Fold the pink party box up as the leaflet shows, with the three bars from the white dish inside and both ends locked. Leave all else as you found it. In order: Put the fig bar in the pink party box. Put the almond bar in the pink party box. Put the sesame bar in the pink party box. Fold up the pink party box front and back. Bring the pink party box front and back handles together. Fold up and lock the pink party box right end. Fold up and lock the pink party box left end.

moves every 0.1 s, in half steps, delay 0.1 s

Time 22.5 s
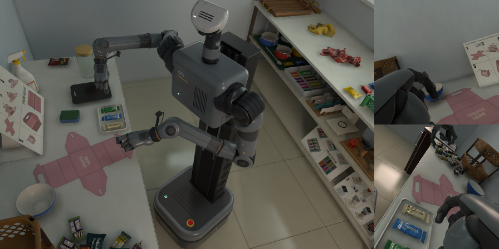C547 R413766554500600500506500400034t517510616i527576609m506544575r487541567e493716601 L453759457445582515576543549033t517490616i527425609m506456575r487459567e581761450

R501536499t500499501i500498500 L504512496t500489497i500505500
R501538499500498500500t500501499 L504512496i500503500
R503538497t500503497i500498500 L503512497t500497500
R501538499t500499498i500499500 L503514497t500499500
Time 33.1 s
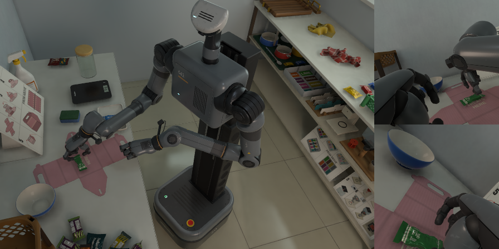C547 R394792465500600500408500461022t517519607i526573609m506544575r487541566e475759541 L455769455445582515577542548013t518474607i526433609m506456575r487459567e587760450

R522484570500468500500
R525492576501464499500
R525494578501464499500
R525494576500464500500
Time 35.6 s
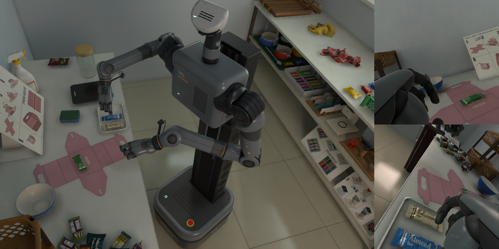C547 R418789539500600500506500400025t517517607i527575609m506544575r487541566e491720599 L455769455445582515577542548013t518474607i526433609m506456575r487459567e587760450

R503548500
R501540499
R501532499
R501526499
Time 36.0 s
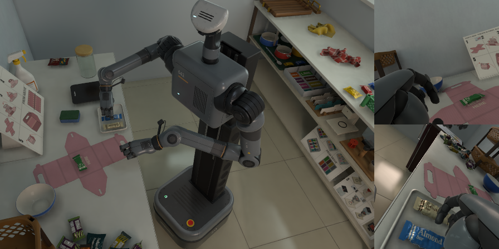C547 R418798539500600500507500400025t517517607i527575609m506544575r487541566e490723597 L455769455445582515577542548013t518474607i526433609m506456575r487459567e587760450

R500522500
R500518500
R500512500
hold
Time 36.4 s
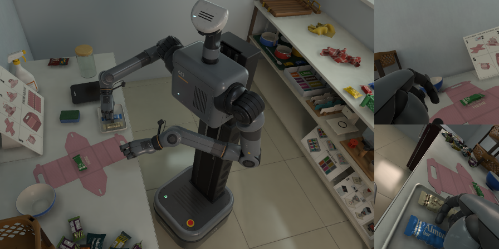C547 R419803539500600500507500400025t517517607i527575609m506544575r487541566e490725596 L455769455445582515577542548013t518474607i526433609m506456575r487459567e587760450

hold
R500500500
R500500500500498500500t500505500i499495500
hold
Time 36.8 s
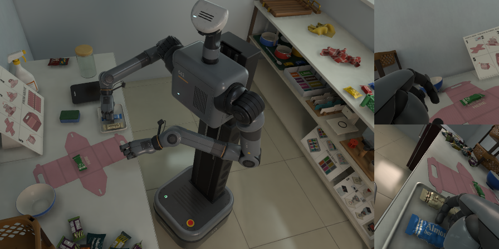C547 R419804539500600500507500400025t517517607i527575609m506544575r487541566e490726596 L455769455445582515577542548013t518474607i526433609m506456575r487459567e587760450

Ri499495500
Rt500503500i499496500
hold
Rt500502500
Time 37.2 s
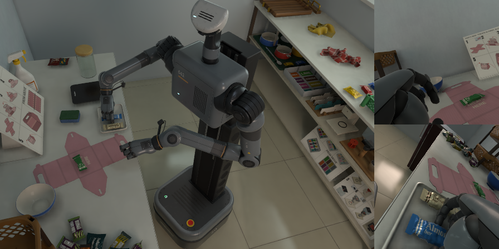C547 R419804539500600500508500400018t517522607i526569609m506544575r487541566e490726596 L455769455445582515577542548013t518474607i526433609m506456575r487459567e587760450

Rt500502500
Rt500499500i500498499
Rt501502499i500495498m500500498r500500498
Rt501504498i500493497m500500497r500500497
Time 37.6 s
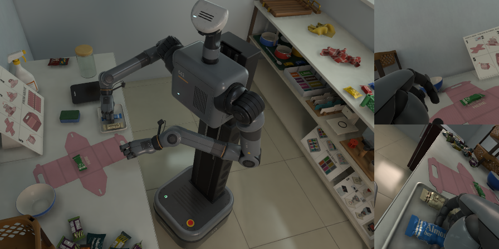C547 R419804539500600500508500400015t517524608i526567609m506544575r487541566e490726596 L455769455445582515577542548013t518474607i526433609m506456575r487459567e587760450

Rt501505498i500494498
Rt500505499m500500497r500500497
R500502500t500503500i500498500m500500497r500500497
Rt500501501i500499501m500500497
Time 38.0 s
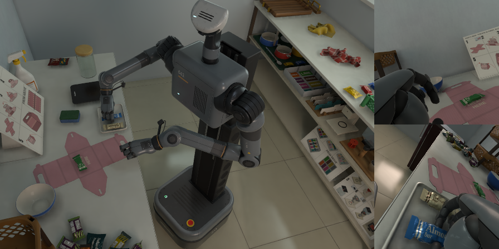C547 R419804539500600500508500400010t518527606i525562607m506544571r487541563e490726596 L455769455445582515577542548013t518474607i526433609m506456575r487459567e587760450

Rt500502500i500497500m500500497r500500497
Ri500497500m500500497
Rt500501500r500501498
Rm500500501r500501500
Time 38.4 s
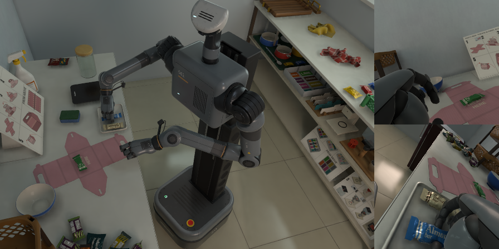C547 R418804539500600500508500400008t517528607i525561608m506544567r487541560e489726596 L455769455445582515577542548013t518474607i526433609m506456575r487459567e587760450

Ri500499500r500500502
Rm500500503r500500503
Rm500500503r500499503
R500494500m500500503r500500503
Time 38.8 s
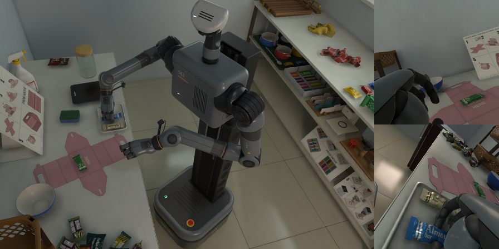C547 R418804539500600500508500400008t517528607i525561609m506544569r487541561e489726596 L455769455445582515577542548013t518474607i526433609m506456575r487459567e587760450

R500484500i500499500
R500470500m500500502r500500502
R500460500
R499446493500504500500
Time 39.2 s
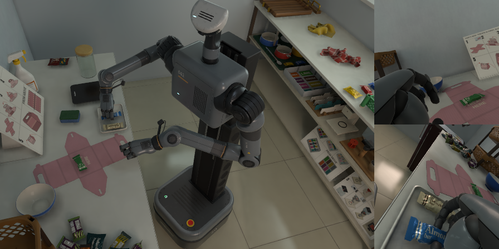C547 R418800539500600500508500400008t517528608i525562609m506544572r487541564e490724596 L455769455445582515577542548013t518474607i526433609m506456575r487459567e587760450

R496430482500510500500m500500501
R492440466500520500500r500500501
R486466447500530500500
R482490437500536500500
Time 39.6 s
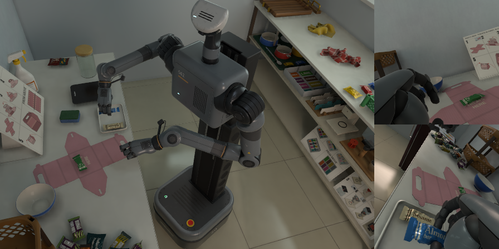C547 R418789535500600500500500400008t517528608i525562609m506544573r487541565e492721598 L455769455445582515577542548013t518474607i526433609m506456575r487459567e587760450

R481498433500538500500
R482502434499538501500
R483500433499538501500
R483500433499540501500
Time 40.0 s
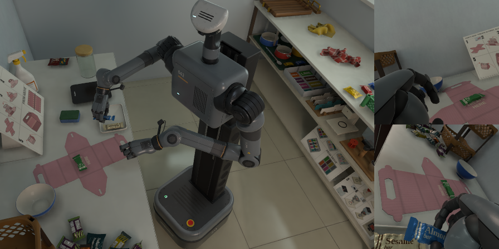C547 R413788520500600500469500405008t517528608i525562609m506544573r487541565e490726596 L455769455445582515577542548013t518474607i526433609m506456575r487459567e587760450

R483500433499540501500
R482502434500538500500
R482502434500538500500
R482500434499538501500
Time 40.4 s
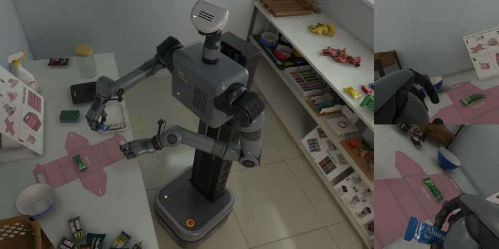C547 R410788507500600500446500416008t517528608i525562609m506544573r487541565e488737587 L455769455445582515577542548013t518474607i526433609m506456575r487459567e587760450

R482500434499538501500
R482500434500538500500
R482502434500538500500
R482502434501538501500
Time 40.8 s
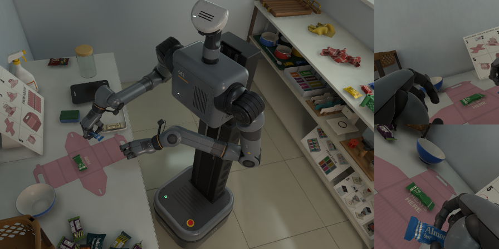C547 R406788491501600500423500437008t517528608i525562609m506544573r487541565e486749573 L455769455445582515577542548013t518474607i526433609m506456575r487459567e587760450

R483502436501538501500
R488506437500534500500
R496516440500528500500
R506526448500518503500
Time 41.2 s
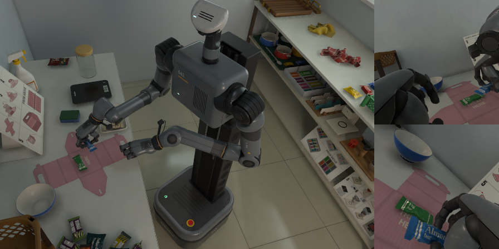C547 R403789477501600500409501459008t517528608i525562609m506544573r487541565e484758555 L455769455445582515577542548013t518474607i526433609m506456575r487459567e587760450

R512532461
R513526476
R509514492
hold
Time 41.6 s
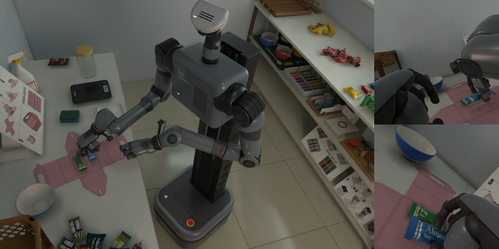C547 R405795470500600500407500464008t517528608i525562609m506544573r487541565e485760548 L455769455445582515577542548013t518474607i526433609m506456575r487459567e587760450

hold
hold
R499514501
R499530501
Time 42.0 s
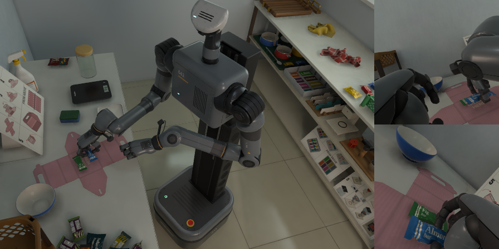C547 R405795470499600500407499464008t517528608i525562609m506544573r487541565e485760548 L455769455445582515577542548013t518474607i526433609m506456575r487459567e587760450

R499534501
R499530501
R500526500
R500520500
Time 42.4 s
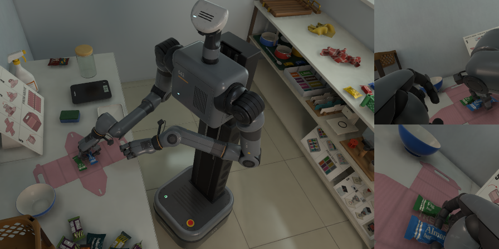C547 R405803470500600500407500464008t517528608i525562609m506544573r487541565e486760548 L455769455445582515577542548013t518474607i526433609m506456575r487459567e587760450

Rt500498500i500501500m500500501
R500502500t500495500i501506500r500500501
Rt500493501i501509500m500500502
Rt500494500i501509499m500500501
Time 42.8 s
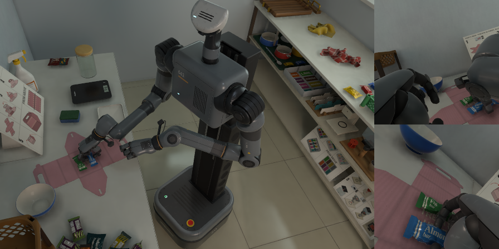C547 R404804470499600500407499464013t517525608i526565609m506544574r487541566e486760548 L455769455445582515577542548013t518474607i526433609m506456575r487459567e587760450

Rt500497500i500506500
Ri500502500
hold
hold
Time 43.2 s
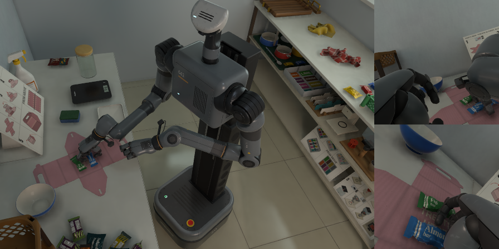C547 R404804470499600500407499464020t517521608i526572609m506544575r487541566e486760548 L455769455445582515577542548013t518474607i526433609m506456575r487459567e587760450

hold
R500480500
R500458500
R501444504500498500500e487496510
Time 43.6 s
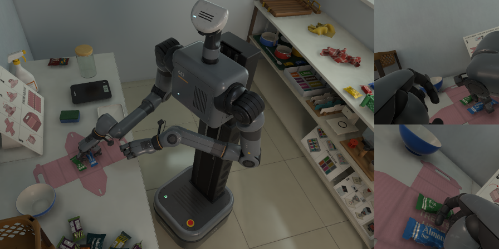C547 R405802470499600500407499464020t517521608i526571609m506544575r487541566e486760548 L455769455445582515577542548013t518474607i526433609m506456575r487459567e587760450

R503440511501492499500
R508454529501482499500
R513472543500472500500t500497500i500503500
R517486550500464500500i500504500
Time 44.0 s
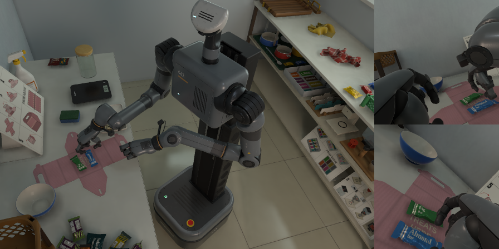C547 R406791474500600500410500456020t517521608i526571609m506544575r487541566e484759552 L455769455445582515577542548013t518474607i526433609m506456575r487459567e587760450

R517490553499462499500
R518494554499462499500
R518496554500462500500
R518494554500462500500
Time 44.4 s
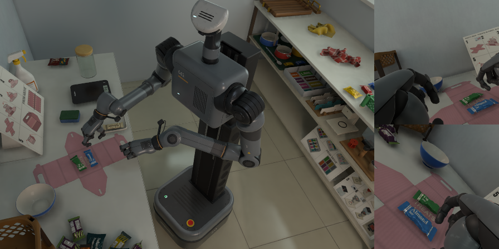C547 R409789484500600500424500435025t517518608i527575609m506544575r487541566e485752568 L455769455445582515577542548013t518474607i526433609m506456575r487459567e587760450

R517494553500462500500
R517494553501462499500
R518496554501462499500
R518496554499462499500
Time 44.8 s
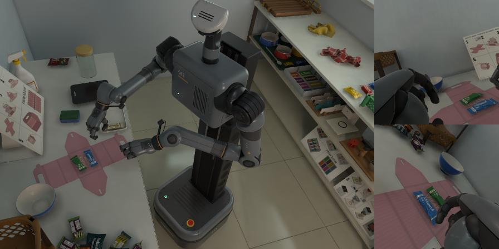C547 R413788497499600500448500414025t517518608i527575609m506544575r487541566e485741583 L455769455445582515577542548013t518474607i526433609m506456575r487459567e587760450

R518496554499462499500e499442545
R517494553501462499500
R517494553501462499500
R518494554501462499500
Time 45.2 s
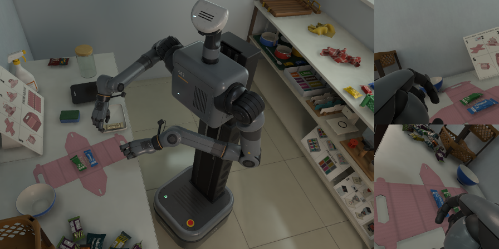C547 R417787509500600500475500403025t517518608i527575609m506544575r487541566e484728594 L455769455445582515577542548013t518474607i526433609m506456575r487459567e587760450

R518496554500464500500
R518496551500464500500
R514498547501466499500
R510508534501474499500
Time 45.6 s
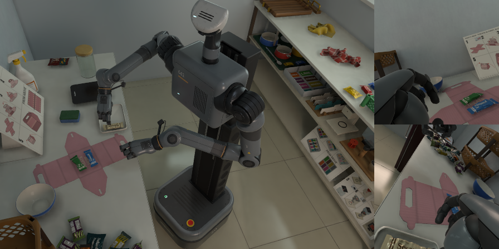C547 R421786520499600500501500400025t517518608i527575609m506544575r487541566e485718599 L455769455445582515577542548013t518474607i526433609m506456575r487459567e587760450

R506518521500484497500
R504516510
R500506503500498500500
hold
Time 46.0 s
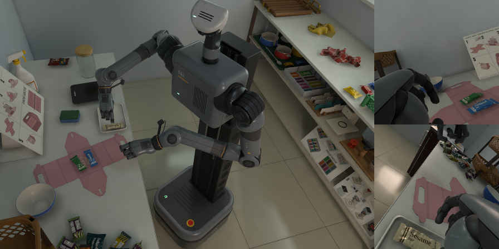C547 R422788524500600500512500401025t517518608i527575609m506544575r487541566e484717599 L455769455445582515577542548013t518474607i526433609m506456575r487459567e587760450

hold
R502518496500504500500
R504540493500506500500
R504550493500506500500
R503548492500506500500
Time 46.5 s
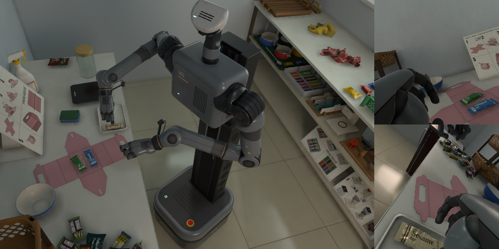C547 R422792524500600500510500400025t517518608i527575609m506544575r487541566e485719599 L455769455445582515577542548013t518474607i526433609m506456575r487459567e587760450

R502540496
R501532499
R500522500
R500516500t500503500i500497500
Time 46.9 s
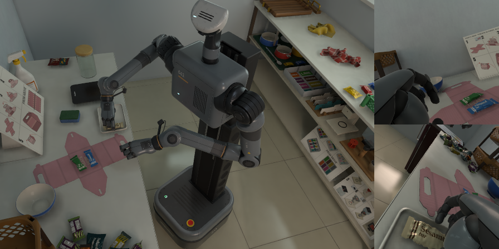C547 R423801523500600500507500400025t517518608i527575609m506544575r487541566e484723597 L455769455445582515577542548013t518474607i526433609m506456575r487459567e587760450

R499510501t500505500i499495500
hold
R500508506i499496501
R498510507t500502500i499496501
